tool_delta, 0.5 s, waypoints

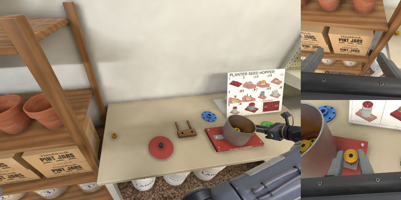R 596 612 488, -34 63 70, 90 0 44, 28. L -459 411 102, -17 57 80, 98 4 18, 110. Base. Camera 1548, 0 64 77, 100 0 0

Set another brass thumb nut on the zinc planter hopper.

R492500503499500500472 L500499500500500500500 B500500500
